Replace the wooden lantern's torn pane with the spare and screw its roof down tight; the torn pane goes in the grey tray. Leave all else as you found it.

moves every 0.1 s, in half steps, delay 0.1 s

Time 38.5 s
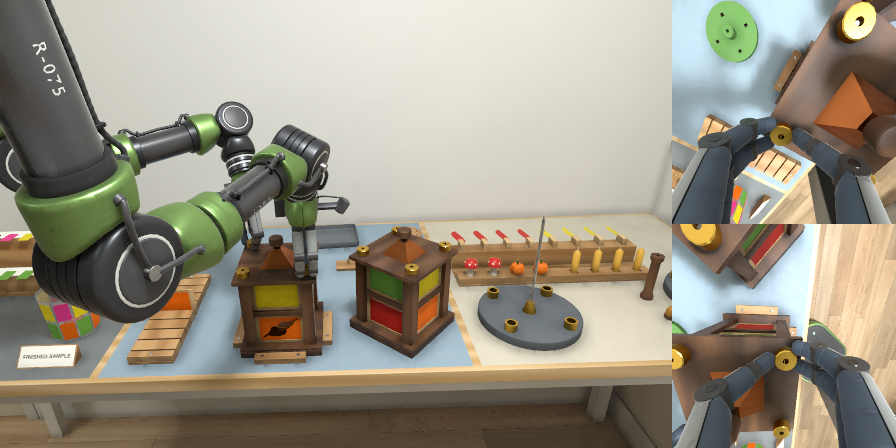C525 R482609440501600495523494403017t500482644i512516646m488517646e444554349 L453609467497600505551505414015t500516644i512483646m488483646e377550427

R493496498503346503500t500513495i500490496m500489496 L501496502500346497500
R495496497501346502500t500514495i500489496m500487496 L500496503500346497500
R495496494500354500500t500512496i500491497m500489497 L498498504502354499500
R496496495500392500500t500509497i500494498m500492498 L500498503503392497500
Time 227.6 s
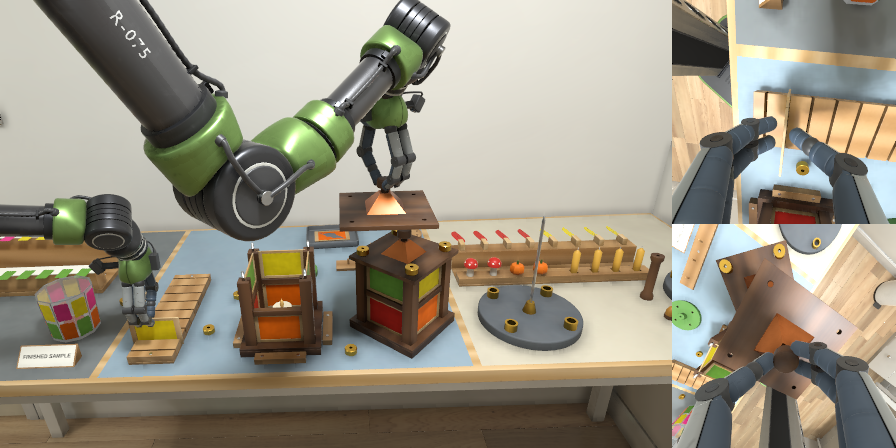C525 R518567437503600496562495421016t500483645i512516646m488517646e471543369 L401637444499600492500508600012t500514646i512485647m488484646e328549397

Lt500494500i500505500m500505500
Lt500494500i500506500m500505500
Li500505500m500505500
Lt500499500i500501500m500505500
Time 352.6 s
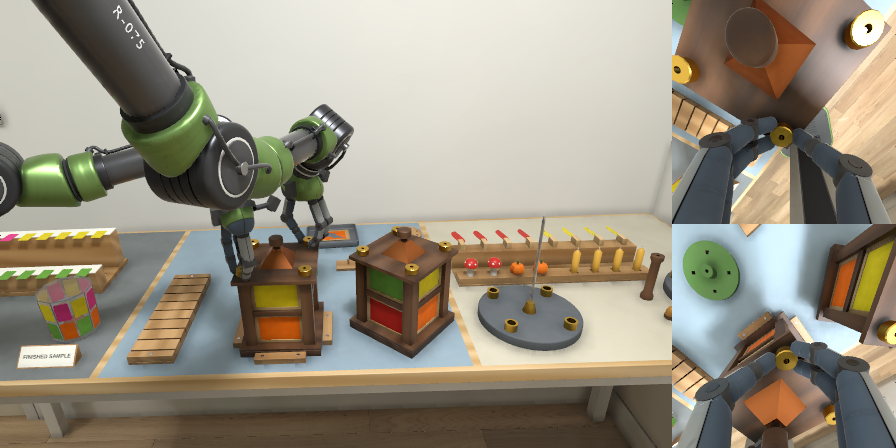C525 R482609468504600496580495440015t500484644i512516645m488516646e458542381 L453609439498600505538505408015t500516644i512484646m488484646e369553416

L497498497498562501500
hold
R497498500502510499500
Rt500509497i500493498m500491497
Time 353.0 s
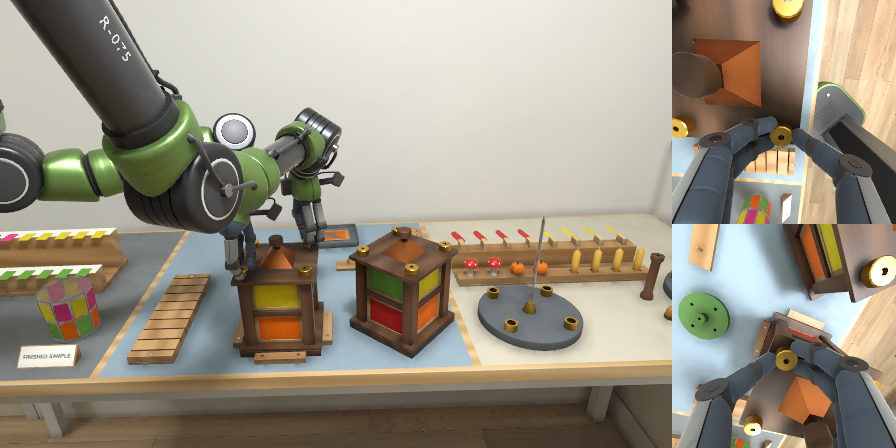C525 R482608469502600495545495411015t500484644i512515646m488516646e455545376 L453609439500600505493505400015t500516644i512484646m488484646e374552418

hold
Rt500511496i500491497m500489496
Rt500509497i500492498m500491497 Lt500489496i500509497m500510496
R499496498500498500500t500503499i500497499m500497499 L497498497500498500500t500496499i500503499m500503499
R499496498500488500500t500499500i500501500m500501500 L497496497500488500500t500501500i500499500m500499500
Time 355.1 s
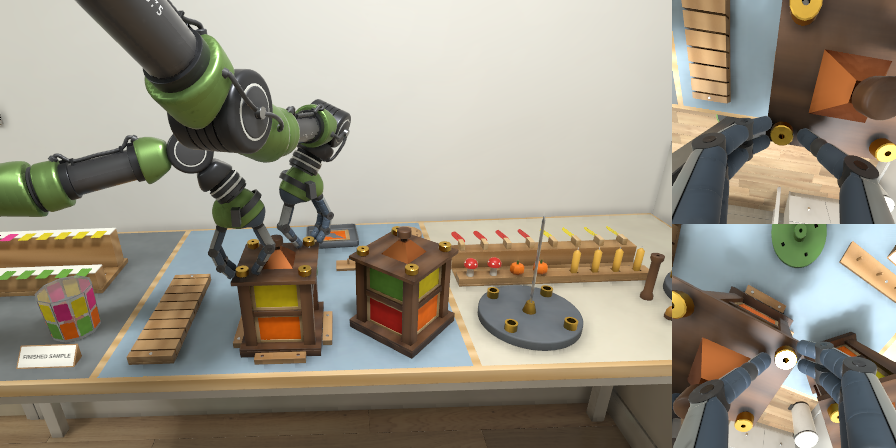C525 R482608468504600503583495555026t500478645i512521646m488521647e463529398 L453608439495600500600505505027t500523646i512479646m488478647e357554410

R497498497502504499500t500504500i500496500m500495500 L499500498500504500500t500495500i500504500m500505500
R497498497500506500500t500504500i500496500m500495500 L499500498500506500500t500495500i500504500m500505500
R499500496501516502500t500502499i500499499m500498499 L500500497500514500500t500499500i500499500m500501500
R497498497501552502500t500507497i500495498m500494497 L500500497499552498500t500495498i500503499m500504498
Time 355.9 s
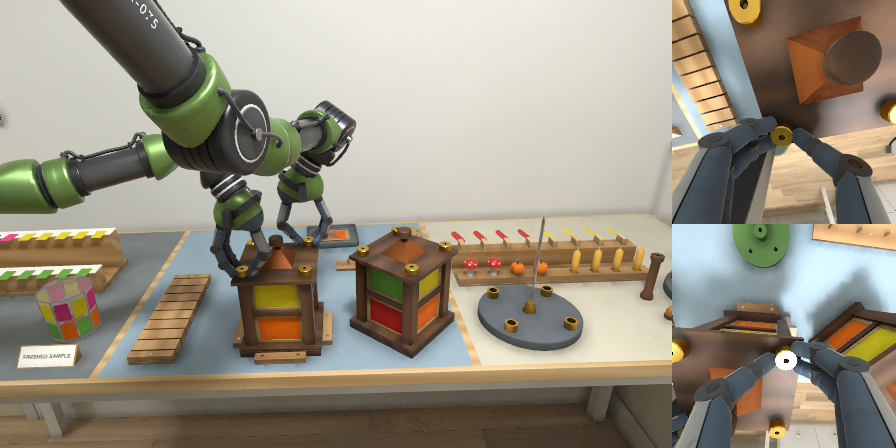C525 R482608468505600501600495508016t500483644i512516646m488517646e462534392 L453609439495600503590506457016t500517645i512484646m488484646e360554411

R497498503501654502500t500514495i500490497m500488496 L499498493497654497500t500484493i500511496m500512495
R498498501500654500500t500515494i500489496m500487495 L496498495497654500500i500512496m500513495
R500498500502646499500 L495498497498646501500
R500498500503608500500 L496498495498608501500
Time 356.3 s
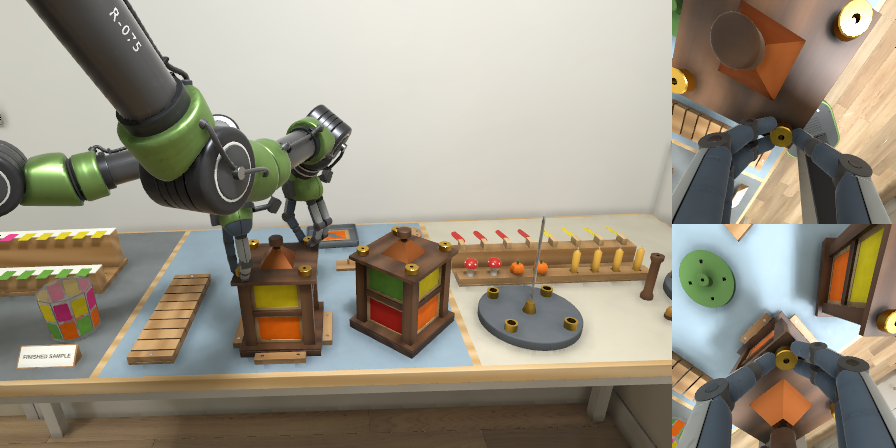C525 R482608468504600496573494432015t500484644i512516646m488516646e458542381 L453609439499600506529506404015t500516644i512484646m488484646e369553416

L497498497498564501500
hold
hold
Rt500509497i500493498m500491497
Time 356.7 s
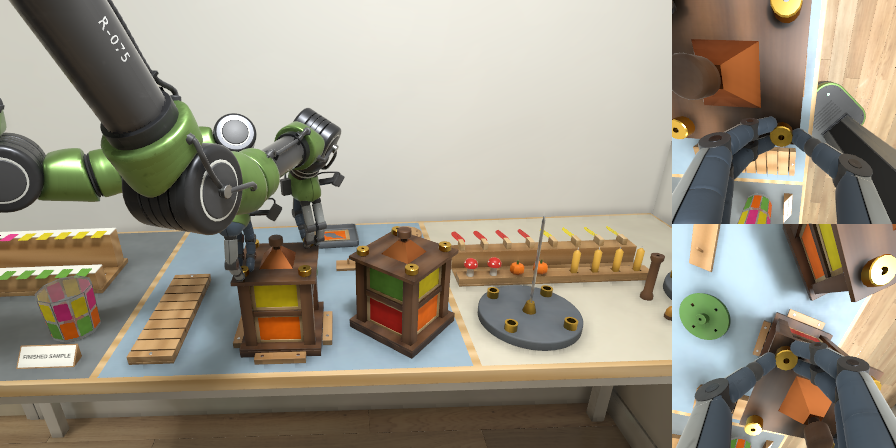C525 R482608469502600496544495410015t500484644i512516646m488516646e455545375 L453609439500600505492505400015t500516644i512484646m488484646e375552418

hold
Rt500507498i500495498m500493498 Lt500488496i500509497m500510497
R499498498500498500500t500503499i500498499m500497499 L497496497500496500500t500496499i500503499m500504499
R500496500500488500500t500499500i500501500m500501500 L497496497500488500500t500501500i500499500m500499500
R497494500500448500500t500498500i500502500m500502500 L499494496500448500500t500502500i500498500m500498500
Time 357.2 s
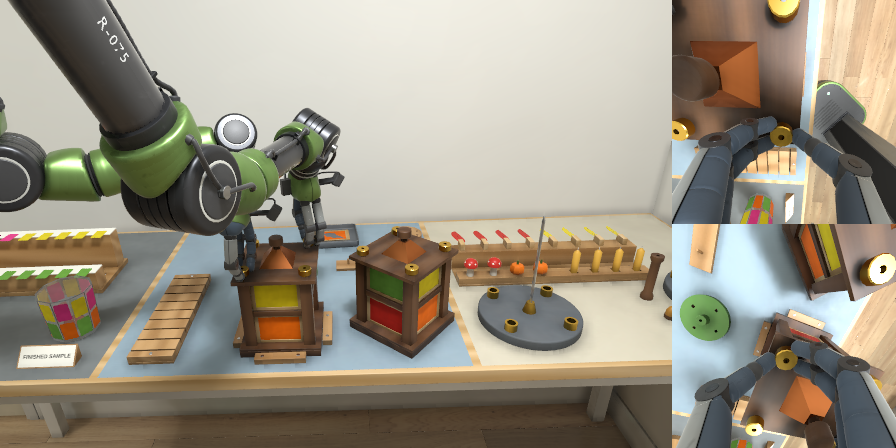C525 R482608469502600496544495410016t500483644i512517646m488517646e455545375 L453609439500600505491505400016t500516645i512483646m488483646e375552418

R497494500501404502500t500497500i500503500m500503500 L500494497500404500500t500503500i500497500m500497500
R496494498501370502500i500502500 L500494497499370498500
R496494498501354502500 L502496499499354498500
R495496497501348502500t500499500i500501500m500501500 L502498499499348498500
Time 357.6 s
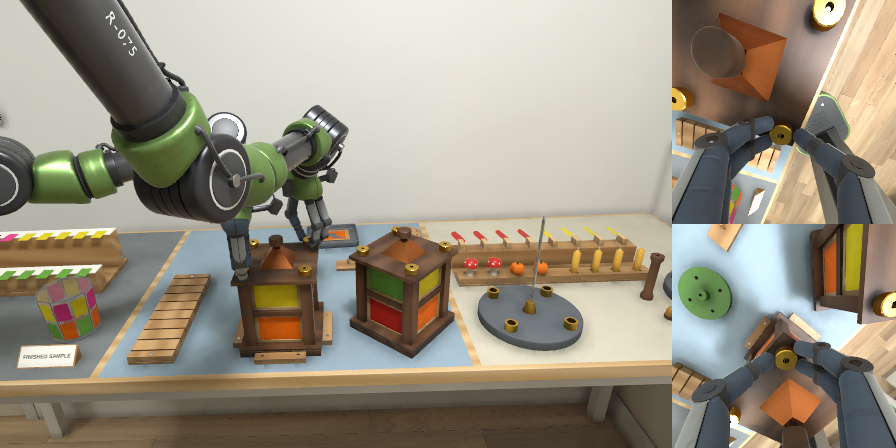C525 R482608468504600497576495435022t500480644i512519646m488520646e458542380 L453608438498600505531505405022t500519645i512480646m488480647e370553416

R493496495500348503500t500498500i500502500m500501500 L503498500499346498500t500501500i500499500m500499500
R495498494500346503500t500498501m500501500 L501500502502346499500t500502500
R499498493500354500500t500498501m500501500 L501502502502354499500t500503500i500499500m500499500
R499498493498392501500i500501501m500501500 L503500500500392497500t500502501i500499500m500499500
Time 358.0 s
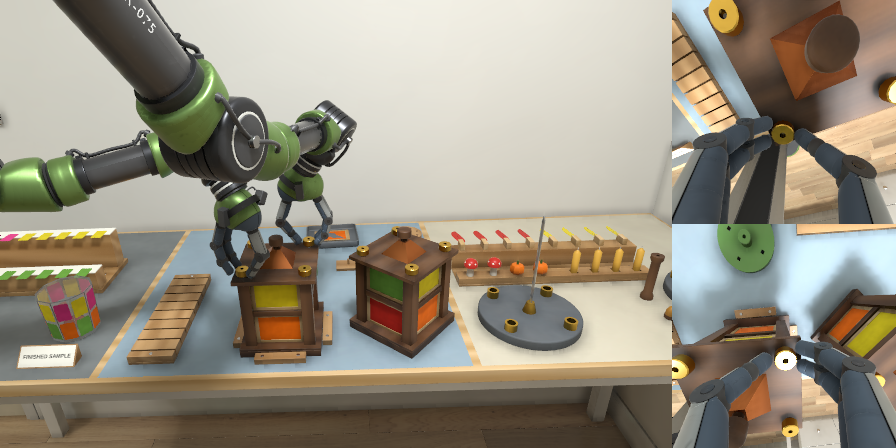C525 R482608468506600501599494511025t500478645i512521646m488521646e462534392 L453608439494600502591506459024t500521645i512479646m488479647e360554412

R498498494498438501500 L504498499502438496500
Lt500501500m500499500
hold
hold
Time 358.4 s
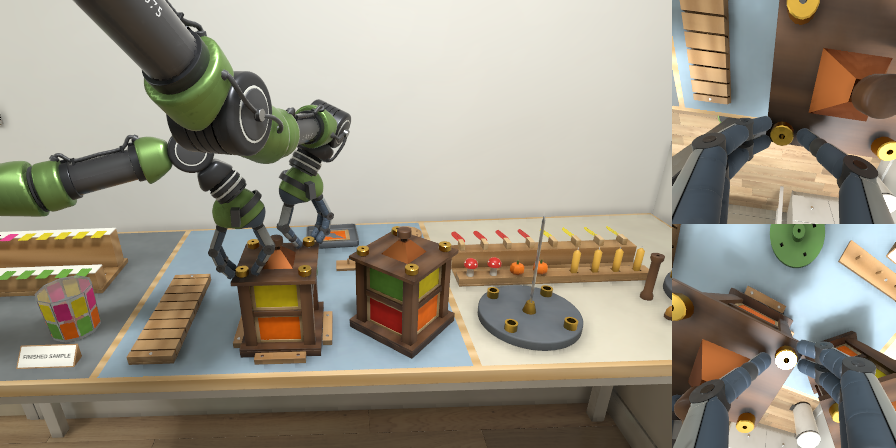C525 R482608468504600503583495555028t500477645i512522647m488522646e463529398 L453608439495600500600505504027t500523646i512478646m488478647e357554410

hold
Rt500504500i500495500m500496500 Lt500497500i500504500m500504500
R499498498500502500500t500505500i500494500m500495500 L499500498500502500500t500496500m500505500
R499498498502504499500t500505500i500494500 L499500498500504500500i500504500m500505500
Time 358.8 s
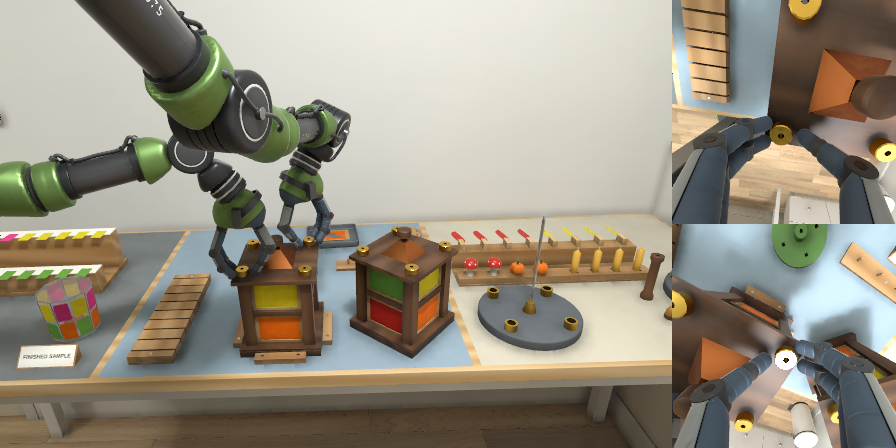C525 R482608468504600503583495556024t500479645i512520647m488520646e463529398 L454608439495600500600505505025t500522645i512480646m488480647e357554410

R499498498500506500500t500504500i500496500m500495500 L499500498500506500500t500496500i500504500m500505500
R499500496500514500500t500504498i500496498m500497499 L499500498500514500500t500496500i500504500m500501500
R497500497501552502500t500510495i500491496m500492497 L500500497499552498500t500499500i500501500m500502499
R497500497500594503500t500516492i500487494m500487494 L500500497499594498500t500494498i500506498m500507498
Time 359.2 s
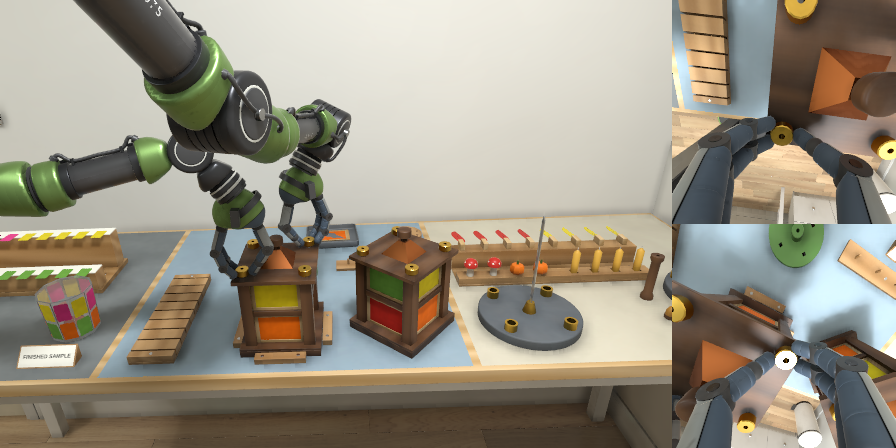C525 R482608468505600503586495551017t500482645i512517647m488517647e463529398 L453608439495600500600505500018t500518645i512482647m488483647e357554410

R497498500500628503500t500516493i500487495 L500500494499628498500t500487495i500511496m500512496
R496496501500644503500 L500498494499644498500t500484493i500513495m500513495
R496496501501652502500m500488496 L500498494497652497500
R497496500501654502500 L499498493497654497500t500483493i500513495m500513495
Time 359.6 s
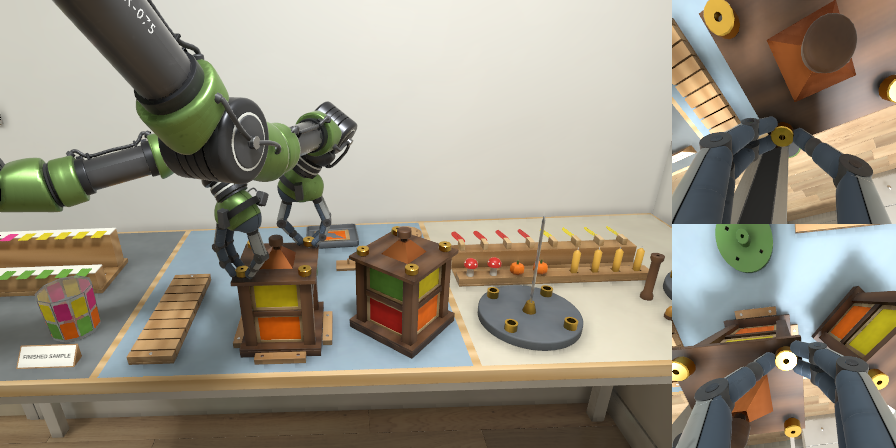C525 R482609468505600499599495488015t500484644i512515646m488516646e462535390 L453609439495600504579506439015t500517644i512484646m488485646e361554412

R498498501501654502500 L498498494499654498500t500484493
R501498502500646500500 L496498495500646500500
R500498500502608499500 L496498495498608501500
R500498500503564500500
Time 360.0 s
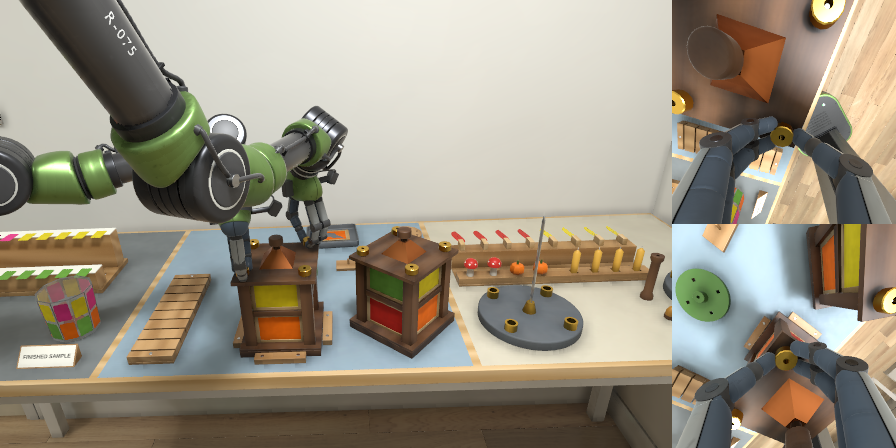C525 R482609469503600495560494420015t500484644i512515646m488516646e457543379 L453609439500600506510506401015t500516644i512484646m488485646e371553417

hold
hold
hold
hold
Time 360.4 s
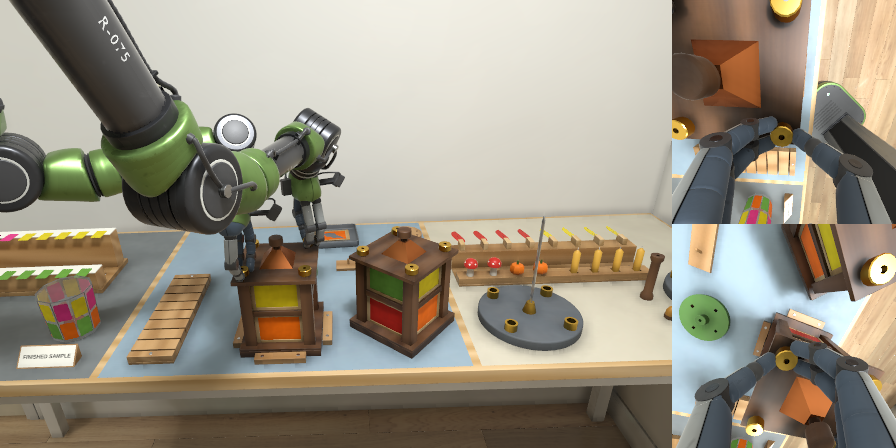C525 R482609469502600495544495410015t500484644i512515646m488517646e455545376 L453609439500600505492505400015t500516644i512484646m488485646e375552418

R499496498502498499500t500511496i500490497m500490497 L497496497500498500500t500488496i500510497m500511497
R499494498502488499500t500504499i500497499m500497499 L497496497500488500500t500496499i500503499m500504499
R497494500502448499500t500499500i500501500m500501500 L499494496500448500500t500501500i500499500m500499500
R496492498501406502500t500498500i500502500m500502500 L499494496498404501500t500502500i500498500m500498500
R496492498501370502500t500497500i500503500m500503500 L502494496498370501500t500503499i500497499m500498499
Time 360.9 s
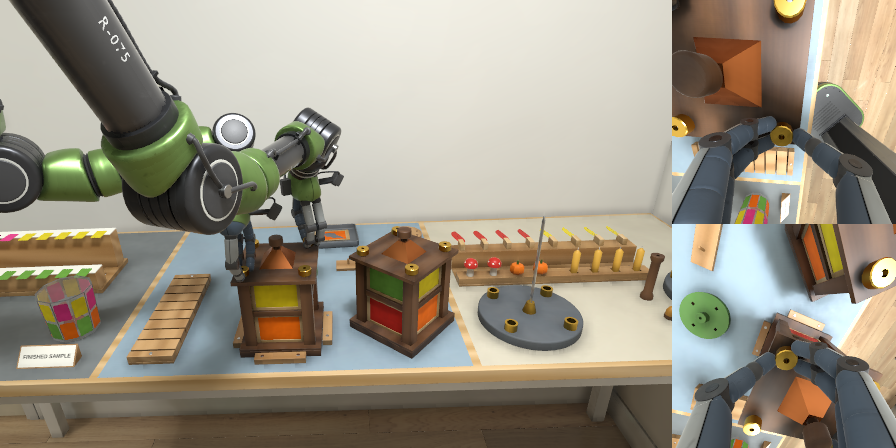C525 R482608469503600496550495414017t500483644i512517646m488517646e455545376 L453608439500600505499505400017t500517645i512483647m488483647e374552418

R495494497501354502500 L502496499499352498500t500503499m500498499
R495496497500348503500 L502498499499346498500t500502500
R493496495500346503500i500501500m500501500 L502498499500344497500i500499500
R496498495498344501500t500499500i500502500m500501500 L501500502502344499500t500501501i500498501m500498501
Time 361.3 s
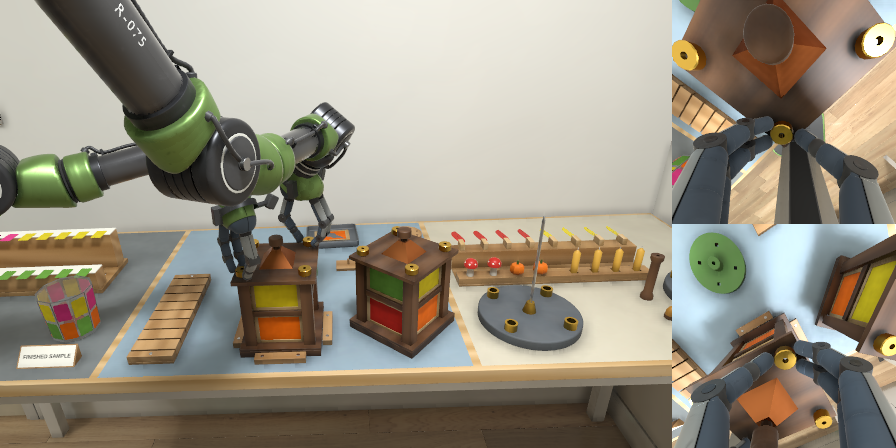C525 R482608468505600499595494469023t500480645i512520646m488520646e460539385 L453608439496600503566505425023t500520644i512480646m488480646e365554414

R499500493500352500500t500498501m500502500 L503500503502354499500t500502501
R499498493498392501500t500498501i500502500 L503500503502394499500
R498498494498438501500t500498501 L504498499502438496500m500499500
hold
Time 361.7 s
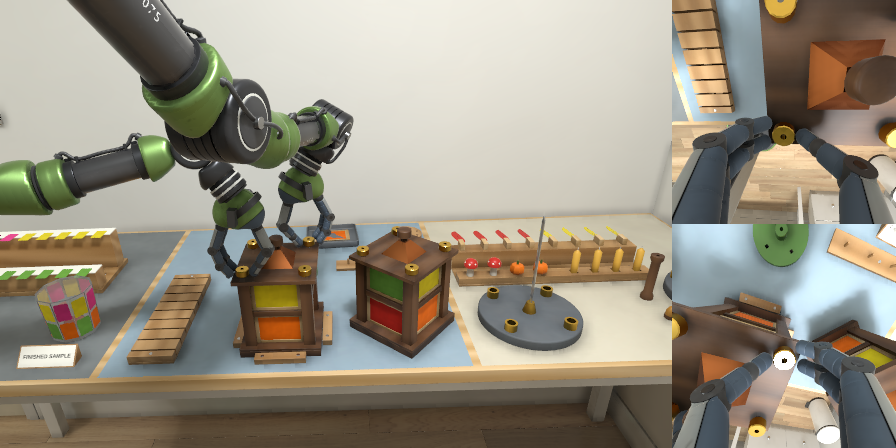C525 R482608468505600503589494546026t500478645i512521647m488522646e463530396 L453608439494600500600506494026t500522645i512479647m488479647e358554410

Lt500501500
hold
hold
hold
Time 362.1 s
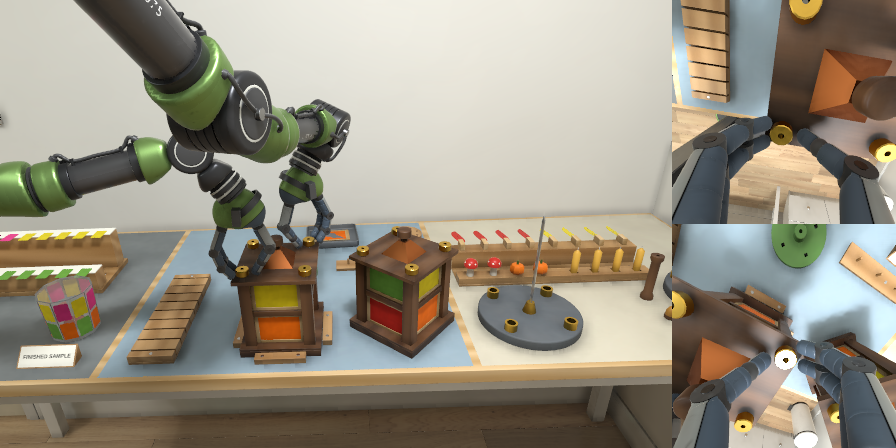C525 R482608468505600503583495556028t500477646i512522647m488522646e463529398 L454608439495600500600505506028t500523645i512478647m488478647e357554410

Rt500505500i500496500m500496500 Lt500497500i500504500m500505500
R499498498500502500500i500495500 L497500500500502500500t500496500i500505500m500506500
R497498497500504500500t500506500i500495500m500495500 L497500500500504500500t500496500i500505500
R499498496500506500500i500495500m500495500 L497500500500506500500t500496501i500505500m500504500
R499500496500514500500t500503499i500498500m500499500 L499500498500514500500t500496501m500501500
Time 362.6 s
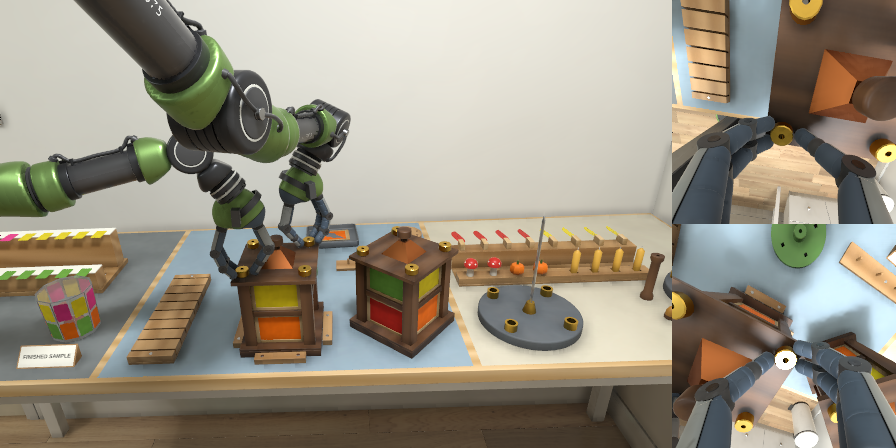C525 R481608468505600503584495555019t500482646i512518647m488518647e463529398 L453608439495600500600505505020t500519645i512482647m488483647e357554410

R499500498500552500500t500510496i500493498m500494498 L500500497500552500500t500496498i500504498m500505498
R499500498500594503500t500516492i500488495m500489495 L500500497500594500500t500492496i500507497m500508497
R497498500500628503500t500517492i500487495m500487495 L502500496499628498500t500490495i500508496m500509496
R497498500501644502500t500517492i500487495m500487495 L500498494497646497500t500487494i500510496m500510496
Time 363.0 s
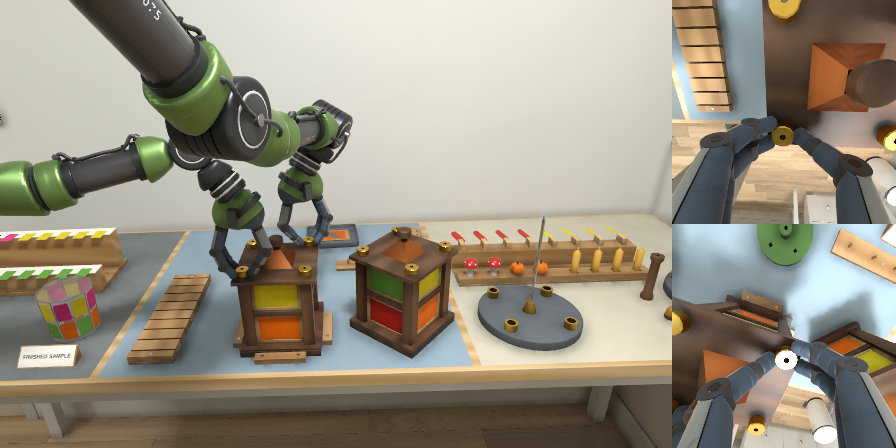C525 R481608468505600502593495535015t500484645i512516646m488517646e463531395 L453609439494600501598506483017t500518645i512484646m488484646e358554411

R497498500501652502500t500517493 L500498494497652497500t500485494i500511496m500511496
R498498501501654502500 L499496493497654497500t500484493i500511496m500512495
R500498500501656502500 L498498494499654498500
R500498500502648499500 L495498494498646501500
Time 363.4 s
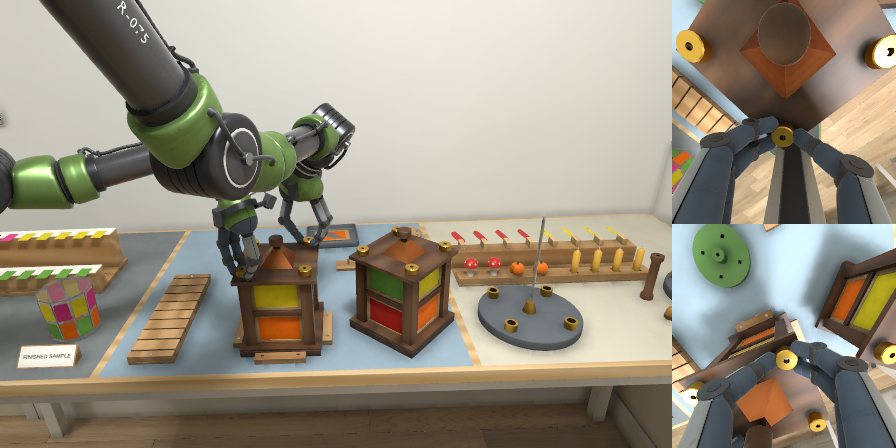C525 R482608468505600497591494458015t500484645i512516646m488517646e460540384 L453609439497600505557506418015t500517644i512485646m488485646e366553414

R500498500502608499500 L496496495498608501500
R499498498503562500500 L496496495
R499498498 L497496497498528501500t500488495i500510496m500511496
Lt500486495i500511496m500512496
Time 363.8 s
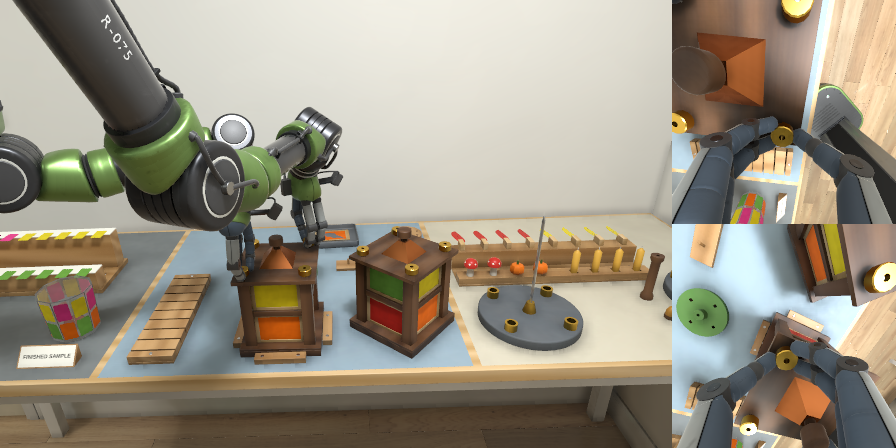C525 R482609469502600495547494412015t500484644i512516646m488517646e455545376 L453609439500600505496505400015t500517644i512485646m488485646e374552418

R499498498502504499500t500511496i500491497m500491497
hold
L497498497
Rt500509497i500493498m500493498 Lt500489496i500509497m500510497
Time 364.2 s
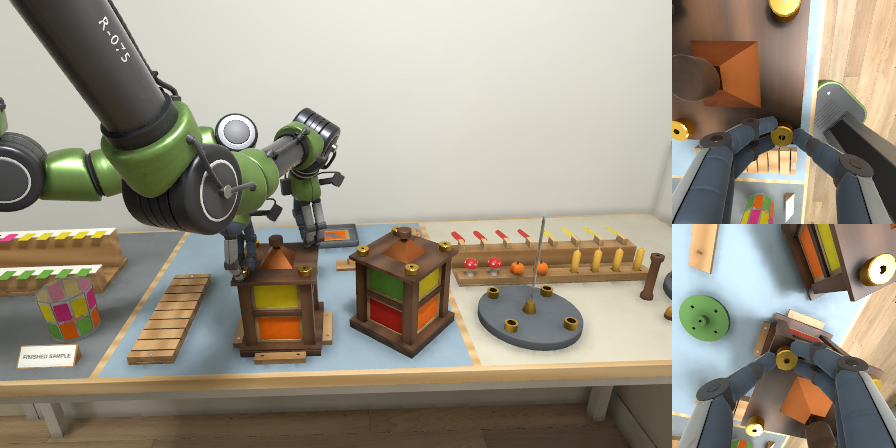C525 R482608469502600496543495410015t500484645i512516646m488517646e455545375 L453609439500600505491505401015t500516644i512484646m488484646e375552418

R499496498500498500500t500503499i500498499m500498499 L497496497500496500500t500496499i500503499m500504499
R499496498500488500500t500499500i500501500m500501500 L497496497500488500500t500501500i500499500m500499500
R496494498500448500500t500498500i500502500m500502500 L497494497499448498500t500502500i500498500m500498500
R496494498501404502500t500497500i500503500m500503500 L499494496499404498500t500503500i500497500m500497500
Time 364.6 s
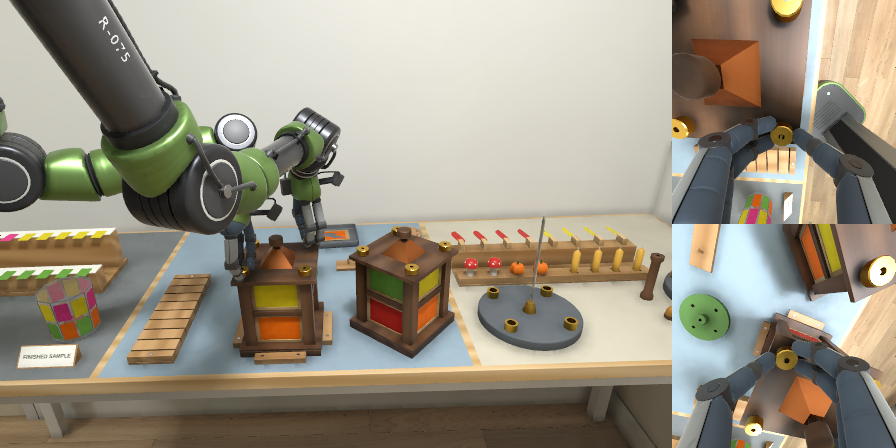C525 R482608469503600496547495412018t500482645i512517646m488518646e455545376 L453608439500600505495505400018t500518645i512483646m488483647e375552418

R495494497501370502500t500497500i500503500m500503500 L500494497499370498500t500503500
R495494497503354503500m500502500 L503496497499354498500
R495496497500348503500t500498500i500502500 L504498499499346498500t500501500
R495496497500346503500t500498500m500501500 L503498500500344497500i500499500m500498500
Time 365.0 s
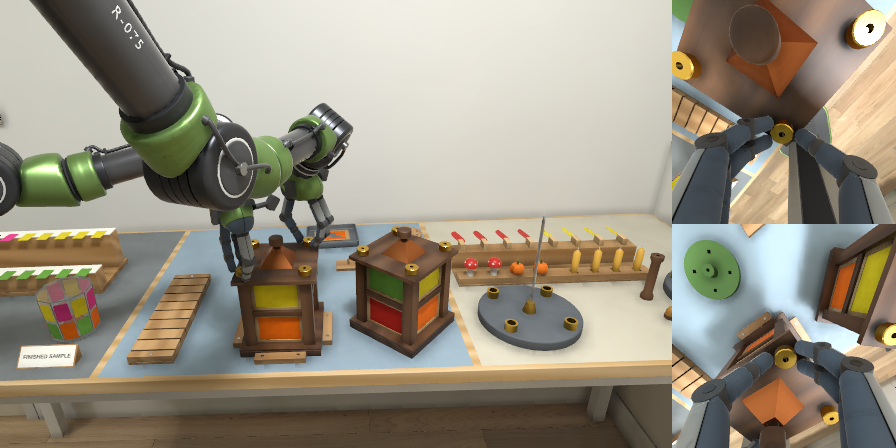C525 R482608468505600498591494460024t500479645i512520647m488521646e459541382 L453608439496600504558505419024t500521645i512480646m488480647e367553415

R496498495498346501500t500498500i500501500 L501500502502344499500t500501500i500498500
R499498493498354501500i500501500 L501500502502354499500
R499498493498392501500 L503500500502394499500t500502501m500499500
L503498500502438496500
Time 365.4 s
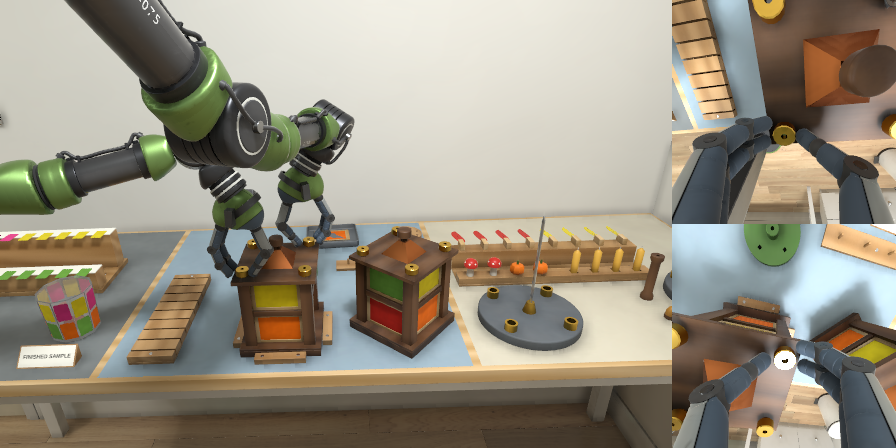C525 R482608468505600503589494545027t500477645i512522647m488522646e463530396 L453608439493600500600506494027t500522645i512478647m488479647e358554410

hold
R497498497500490500500
hold
hold
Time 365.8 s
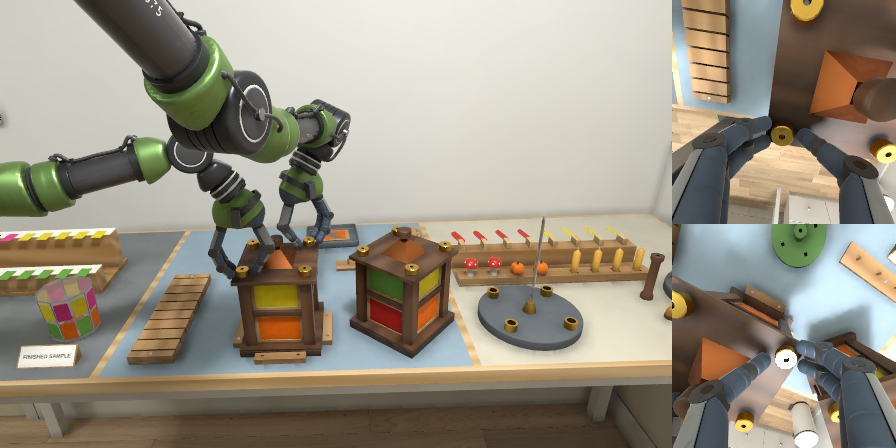C525 R482608468505600503583495556028t500477645i512522647m488522646e463529398 L453608439495600500600505506028t500523646i512478647m488478647e357554410

hold
Rt500503500i500496500m500496500 Lt500495500i500504500m500505500
R500498497500504500500t500504500i500495500 L499500498500502500500i500505500
R500498497500506500500t500504500i500495500m500496500 L500500497500504500500t500494500i500505500m500506500
R500498497500506500500t500504500i500495500m500496500 L500500497500506500500t500498500i500502500m500501500
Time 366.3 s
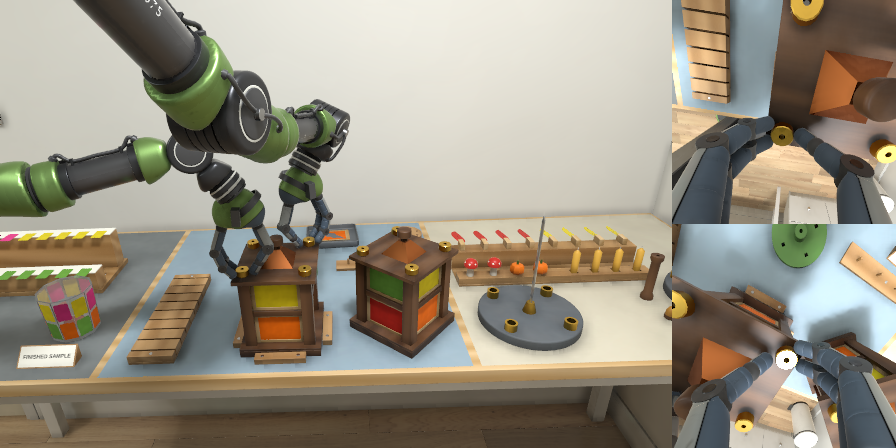C525 R481608468505600503583495555022t500480645i512519647m488519646e463529398 L453608440495600500600505505020t500519646i512482647m488482647e357554410

R500500497500514500500t500499500i500499500m500500501 L500500497500514500500t500493498i500504499m500505498
R497500497501552502500t500504499i500496499m500497499 L500500497500552500500t500488495i500508497m500510496
R496500498500594503500t500511496i500491497m500491497 L500500497500594500500t500485493i500512495m500513495
R496498498500628503500t500514494i500489495m500489495 L500498494499628498500
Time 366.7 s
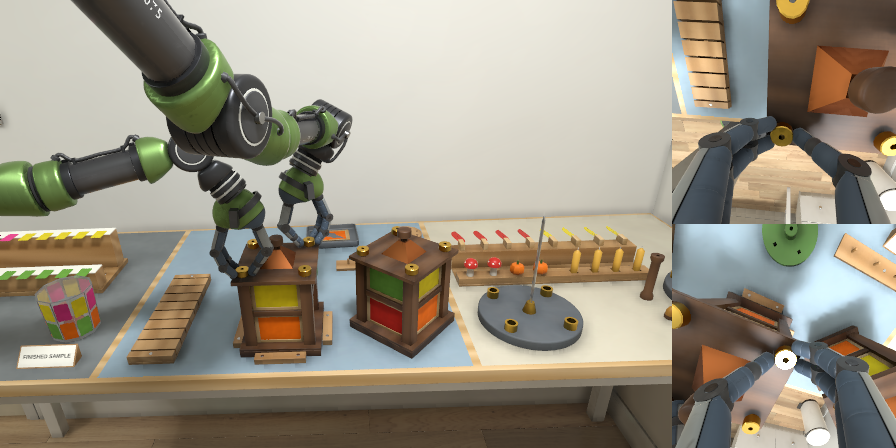C525 R482608468505600502591495542018t500482645i512516647m488518647e463530397 L453609439494600501599506490016t500517645i512484646m488484646e357554410

R496498501500644503500t500515493i500488495m500488495 L499498493497646497500t500484493i500512496m500513495
R496498501501652502500 L499496493497652497500
R496498501501654502500 L498496494496654498500
R498498501500654500500 L496498495497654500500
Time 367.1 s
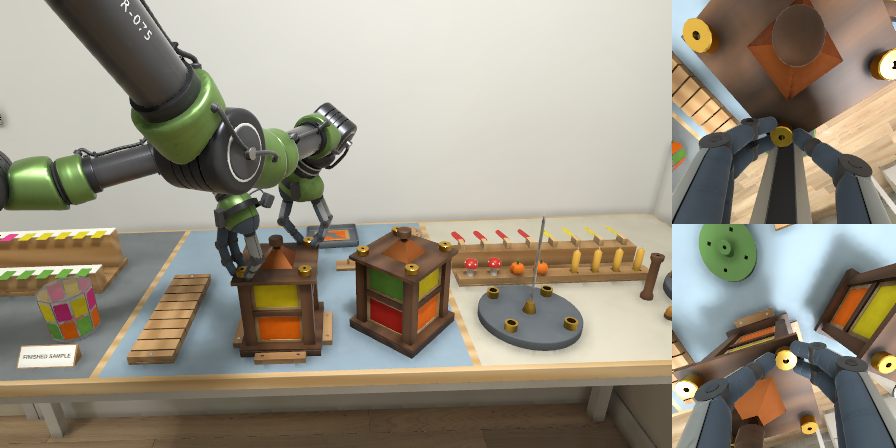C525 R482609468505600498594495468015t500484644i512515646m488516646e461538387 L453609439496600504565506424015t500516645i512484646m488484646e364554413

R501498502502646499500 L495498497498648501500
R500498500502608499500 L495498497498608501500
R500498500503564500500 L495498497498564501500
L497498497
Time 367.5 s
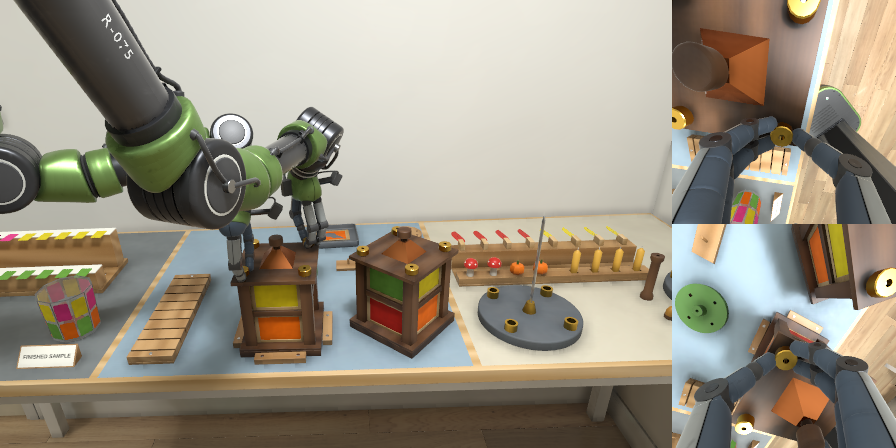C525 R482609469502600495547494412015t500484644i512515646m488516646e455545376 L453609439500600505496505400015t500516645i512484646m488484646e374552418

hold
L497498497500502500500
hold
Rt500510496i500491497m500491497 Lt500488496i500509497m500510497
R497496500502498499500t500504499i500497499m500497499 L497496497500498500500t500496499i500503499m500503499
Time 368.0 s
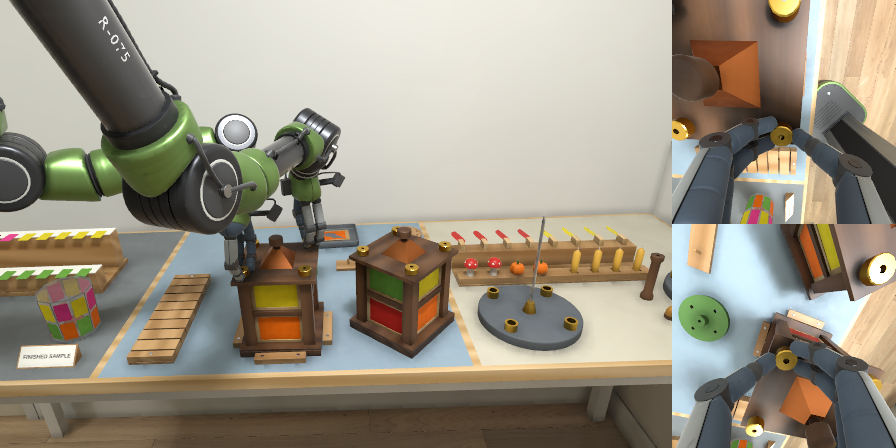C525 R482609469502600495543495410015t500484644i512515646m488516646e455545376 L453609439500600505491505401015t500516644i512484646m488484646e375552418

R497494500502488499500t500499500i500501500m500501500 L497496497500488500500t500501500i500499500m500499500
R497494500502448499500t500498500i500502500m500502500 L497494497500450500500t500502500i500498500m500498500
R496492498501404502500t500497500i500502500m500503500 L500494497499404498500t500503500i500498500m500498500
R496494498501370502500m500502500 L500494497499370498500t500503500i500498500m500498500
